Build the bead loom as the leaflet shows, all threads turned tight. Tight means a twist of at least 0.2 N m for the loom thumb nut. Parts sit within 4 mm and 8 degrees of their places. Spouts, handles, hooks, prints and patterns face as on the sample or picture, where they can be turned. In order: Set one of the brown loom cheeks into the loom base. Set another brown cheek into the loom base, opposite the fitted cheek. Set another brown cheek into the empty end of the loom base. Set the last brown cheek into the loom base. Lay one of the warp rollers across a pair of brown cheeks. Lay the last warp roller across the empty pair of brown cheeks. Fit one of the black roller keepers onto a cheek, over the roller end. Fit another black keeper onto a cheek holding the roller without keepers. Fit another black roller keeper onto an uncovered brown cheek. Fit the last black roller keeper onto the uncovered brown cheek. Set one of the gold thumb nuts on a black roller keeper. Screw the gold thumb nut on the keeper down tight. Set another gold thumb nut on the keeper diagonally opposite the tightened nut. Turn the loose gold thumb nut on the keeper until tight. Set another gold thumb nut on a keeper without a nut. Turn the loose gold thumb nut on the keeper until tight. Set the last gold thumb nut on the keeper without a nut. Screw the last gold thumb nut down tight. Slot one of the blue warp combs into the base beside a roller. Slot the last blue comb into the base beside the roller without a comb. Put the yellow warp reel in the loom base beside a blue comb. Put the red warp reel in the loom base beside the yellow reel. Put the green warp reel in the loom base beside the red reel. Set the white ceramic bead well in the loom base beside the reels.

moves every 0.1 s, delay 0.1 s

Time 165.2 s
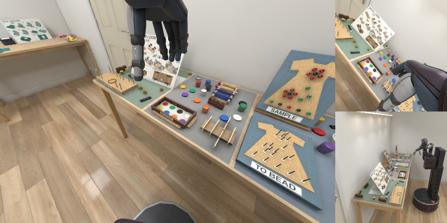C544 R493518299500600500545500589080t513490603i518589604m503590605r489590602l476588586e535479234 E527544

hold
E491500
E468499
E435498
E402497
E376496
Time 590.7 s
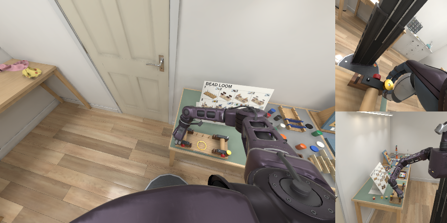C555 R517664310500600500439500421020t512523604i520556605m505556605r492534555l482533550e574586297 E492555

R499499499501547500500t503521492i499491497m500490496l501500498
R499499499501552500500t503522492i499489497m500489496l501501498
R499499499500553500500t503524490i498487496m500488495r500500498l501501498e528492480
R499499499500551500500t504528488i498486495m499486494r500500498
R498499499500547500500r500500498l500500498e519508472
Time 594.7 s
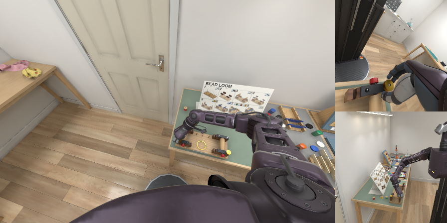C555 R517663310500600500429500429030t513518604i520561605m505560605r491534555l482533549e577587294 E492555

R499499499500458499500
R500500499500481499500
R501500499500495499500
hold
R499500499
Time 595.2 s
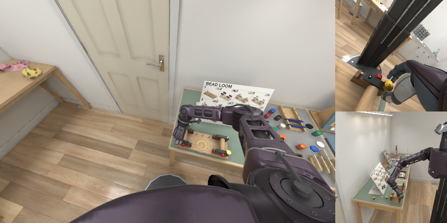C555 R517663310500600500460500408030t513518604i520561605m505560605r491534555l482534549e569586300 E492555

Rt500505500i500495500m500495500l501499501
R498500499500502500500
R499500499500505500500i500495500m501495500
R500500499500508500500t500504500i500496500m501496500
R500500499500514500500t501509498i499496499m500495498l500500499
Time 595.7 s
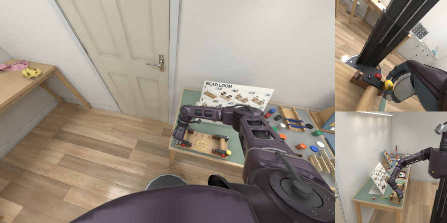C555 R517663310500600500455500411021t512522605i521556605m506556606r491534555l482533550e570586299 E492555

R499500499500524500500t502521493i498491497m499490495r500500497l500500498e516497492
R499500500500534500500t504529488i498487495m499486493
R499500500500544500500t504526489i498488496m499488494l501500498
R499499499500550500500t504526489i498487496m500487494r500500498l501501498
R499499499501552500500t503525490m500487495r500500498
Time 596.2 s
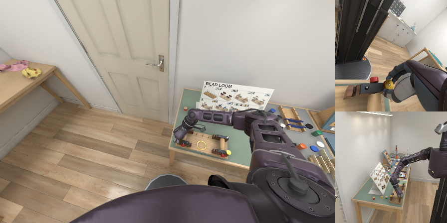C555 R517664310500600500411500454017t513525604i520555605m505554605r491534552l482533547e582585292 E492555

R500500499500551500500t502524491r500500498l500500498
R499500499500548500500t502522492i498488497m499488496r500500498l500500498e521501477
R498499498500546501500t502519493i498490497m499490496r500500498e517517465
R498499498500546501500t502518494i498491497r500501498l500501498e511531453
R498500499500548500500t502516495i499493498m500492497r500501498
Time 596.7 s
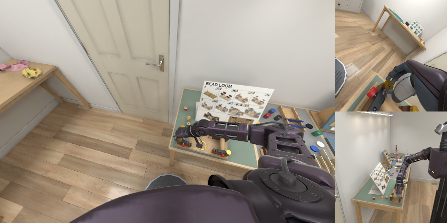C555 R517663310500600499406500534018t512524604i520554605m504554605r492534549l482534544e591590276 E492555

R498500500500551499500t503515495i499494498m501493497
R499499500501554499500t503514496r500501499l500501499
R499500500501555500500i499495499r500501499
R499500500501555500500t503518495i499493498m500492497
R500499500500542500500t503520494i498492498m499491497r500501499
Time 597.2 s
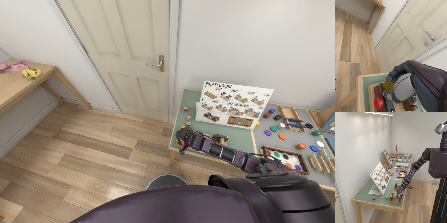C555 R517664310499600500468500595019t512523604i520555605m506554605r492536547l482535543e582610254 E492555

R500499500500523499500
Rt503518494
Rt503517494
Rt502515495i499492498m500492497
R499500500500499500500t501511497i499495498m500495498
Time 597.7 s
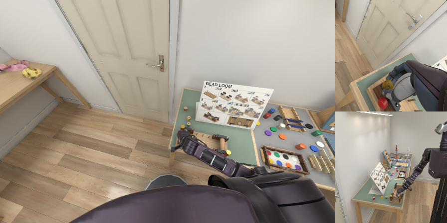C555 R517663310500600500488500599018t514524604i520555605m505554605r492536547l482535543e578614251 E492555

R499500500500493500500t499503499i500498499m500499499
R499500500499484500500t499499500i500501500m500502500
R499500500499466500500t499497500i500503500m500504500
R498500500500450500500t499495500i500505500m500506500
R499501499500441500500t499495500i500505500m500506500r500500501l500499501
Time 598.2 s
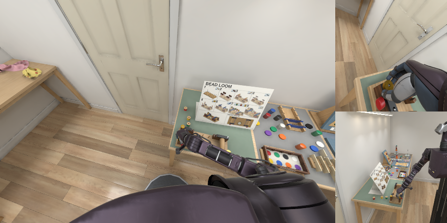C555 R517664310500600500457500590024t514521605i520557605m504557605r492536547l482535543e583610255 E492555

R500500499499441500500t499497500i500503500m501503500r500498505l500498504
R500499500499446500500r500499504l500499503
R500499501500452501500r500498506e499462550
R500500501500455500500r500499504l501499504
R501500501500455500500t500501500r500499504
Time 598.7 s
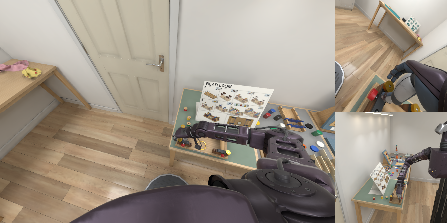C555 R517664310501600500401501512031t513517605i520561605m505561605r492534554l482533547e590587282 E492555

R499499500499454500500
R498498499499449501500
R498498499499444500500
R498499499500440500500e462501530
R498500499500441500500e459496532
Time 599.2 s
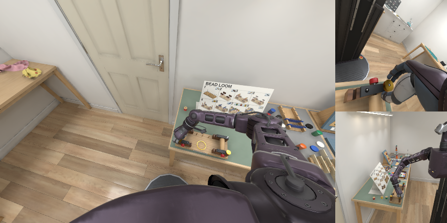C555 R517663310500600500429500429030t513518605i520561605m505561605r492534556l482532550e577587295 E492555

R499499500500458500500
hold
R501500499500495499500
hold
hold
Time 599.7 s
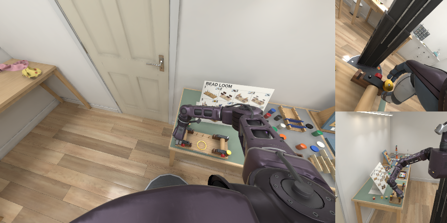C555 R517663310500600500460500408030t513518605i520561605m505561605r492534556l482532550e569586300 E492555

hold
hold
R499500498
hold
R499500498
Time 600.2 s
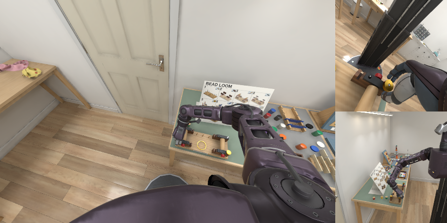C555 R517663310500600500460500408030t513518605i520561605m505561605r492534556l482532550e569586300 E492555

R499500499
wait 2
R499500499500502500500t500505500i500495500m500494500
R499500499500504500500
R499500499500507500500t500505500i500495500m500494500
R499499499500511500500t500499500i500495500m500496500
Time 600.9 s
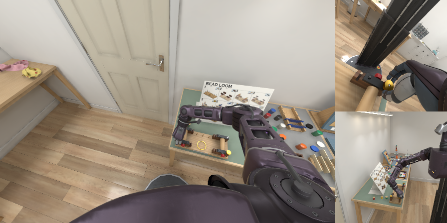C555 R517663310500600500455500410022t513521605i520557605m505556606r492534556l482532550e570586299 E492555

R500499499500521500500t501511497i499496499m500495498r500500499e514497493
R500500499500531500500t502522493i499492498m499491496r500500497l500500498
R500500499500541500500t503528489i498489496m499488494l501500498
R499500499500549500500t504528489i498488496m499487494
R499499499500552500500t504526489r500500498l501500498e531494479
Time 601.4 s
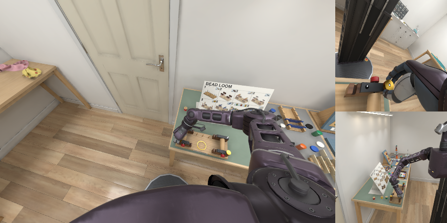C555 R517664310501600499414500449018t512524604i520555605m505554605r492533553l483532548e581585292 E492555

R500499499501551500500t504524491i499489496m500488495r500500498
R499500499501549500500t504523491m500489495r500500498l500500498e523497479
R498499498500546501500t503521492i499489496r500500498l500500498e519513467
R498499498500545501500t502520493i498491497m500490496r500500498e514527457
R498499498500546500500t503519493m500491496r500500498l500501498
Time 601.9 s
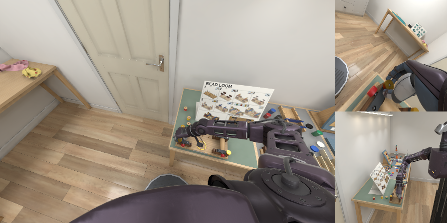C555 R517664310500600499404500529018t512524604i520554605m505555605r492533550l483532545e591588279 E492555

R498499499501549500500
R498499500501552500500m500490496r500501498e489543448
R499499500501554500500t504521492l500501499
R499499500501556499500t504522492i499490497m500489496
R500499500501550499500t504523492m500488495r499501499
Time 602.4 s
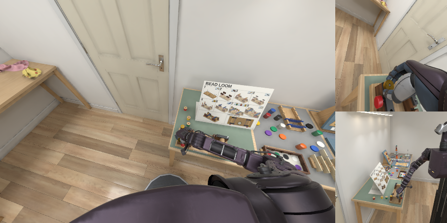C555 R516664310499600499461501592018t512524604i520555605m505555605r492534548l482534543e584608256 E492555

R500499500501531499500l500501500
Rt503522492r499501500
hold
Rt502520493m500489496r500501500
Rt502515495i498492498m500492497r500501499
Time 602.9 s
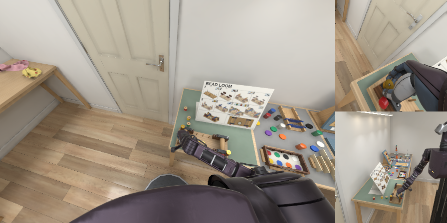C555 R517664310500600500487500599018t513524604i520555605m505555605r491535547l482535543e578614251 E492555

Rt501512496i498494498m500494497
hold
Ri499493498
R500498500t501516495i499491497m500492497
Rt501518494i499490497m500491496
Rt501519494
Rt501522493i498488497m500488496
Rt501518495i498490498m500491497
R499499500500496500500t500508498i499496499m500496499
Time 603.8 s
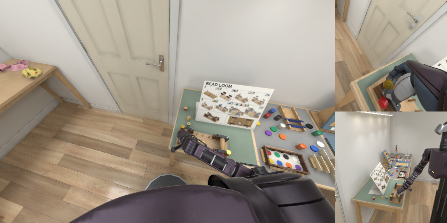C555 R517664310500600500487500599018t513524604i520555605m505555605r491536547l482535543e578614251 E492555

R499499500500490500500t500499499i500500499m500501499
R499500500500474500500t500498499i500503499m500503499
R499500500500456500500t500496500i500504500m500504500e533465532
R499500500499444500500m500503500
R500500499499440500500t500498500i500501500
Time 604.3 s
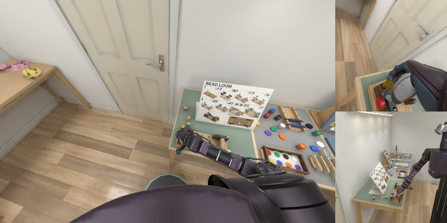C555 R517664310501600500446500584025t514520604i520559605m505558605r491536547l482535543e589602262 E492555

R500500500499445501500t499499500m500502500r500500502l500499501
R500499501500451501500t499499500i500501500r500499503l500498504
R500499501500454500500r500498506l500499504
R501499501500455500500
R500499500499454500500r500500503l500500501
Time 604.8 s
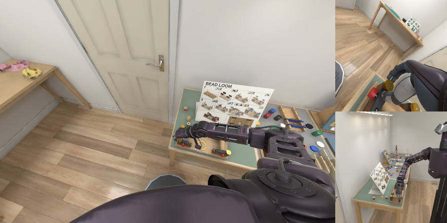C555 R517664310501600500401501511029t513519604i520560605m505560605r491534551l482534547e589586284 E492555

R498499499499451501500t500499500r500500502l500500501
R498499499499446501500r500500502l500500501
R498499499500441500500e464503529
R498499499500439500500l501500501e459497533
R498499500500450500500r500500501
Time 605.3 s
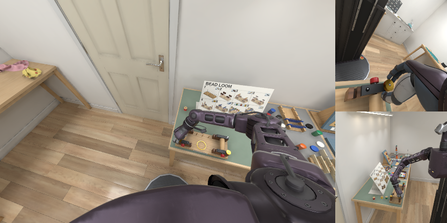C555 R517664310500600500431500428030t513518604i520560605m505560605r492534555l481534548e574586297 E492555

R499499500500472499500e478495516
Rl500500501
hold
R500500499500500500500
R499500499
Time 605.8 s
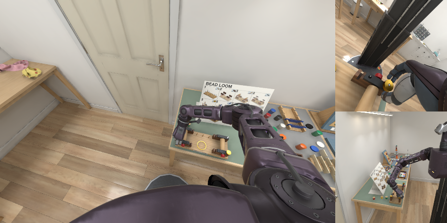C555 R517663310500600500460500408030t513518604i520560605m505560605r492534556l482534549e569585301 E492555

hold
hold
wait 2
R499500498
hold
hold
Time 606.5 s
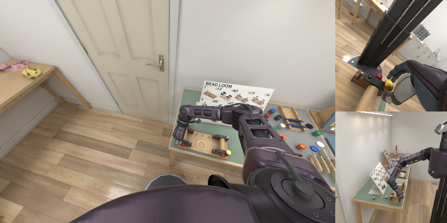C555 R517664310500600500460500408030t513518604i520560605m505560605r492534556l482534549e569585300 E492555

R500500499
hold
Rt500504500i500496500m500496500l501499501
R499499499500501500500
R499499499500503500500i500496500m500496500
R499500499500507500500t500503500i500496500m500496500
R499500499500511500500i500499500m500499500
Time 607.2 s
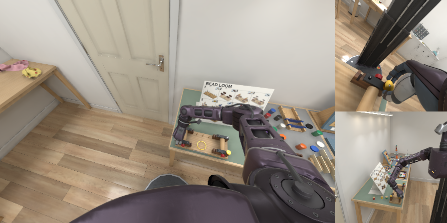C555 R517664310500600500456500410022t513521604i520556605m505556605r492534556l482533550e570585300 E492555

R499500499500520500500t501515496i499494498m500494497r500500498l500500498
R499500499500529500500t503526490i498489496m500489495
R500500499500540500500t503527489i498488496m499488495r500500497
R499499499500549500500t503522492i499490497m499489496l501500498e532494480
R499499499500553500500t502520493i499491497r500500498
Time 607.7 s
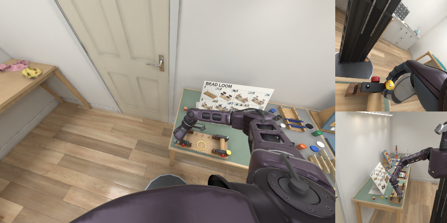C555 R517664310500600500415500447018t513524604i520554604m505555605r492534553l482533548e581585293 E492555

R500500500500554499500t502522492i499489497m500487495r500500498l501500498
R499500500500550500500t503525490i498488496m500486494r500500498l500500498e523498478
R498499499500546501500t503527489i498486495m500485493r500500498e519513468
R499499499500545501500t503526490i497487496m500485494r500500498l500500498e514527456
R499500499500547500500t502522492i498490497m500487495r500500498
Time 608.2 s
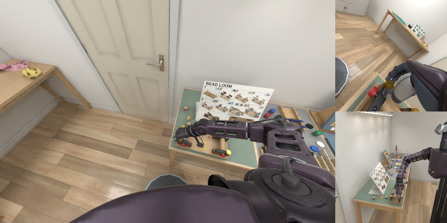C555 R517664309500600499404500528017t513524604i520553604m505555605r492533550l482533545e591588279 E492555

R499500500501550499500r500501498l500501498
R499499501501552499500t503520493i498491497m499488495e489542450
R500499501501555499500t502518493i498492497
R501500501500556499500t502517495m500489496r500501499l500501499
R501500500500549499500
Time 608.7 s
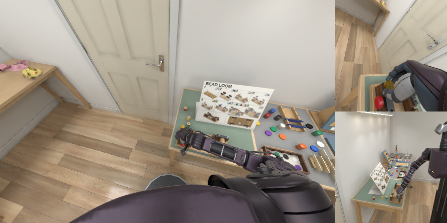C555 R517664310499600499462500592018t514524604i520554605m504555605r492535548l482534543e584608256 E492555

R501499500501530499500t501518494
Rr499501499l500501500
R501500499500502499500
hold
R499500500500500500500
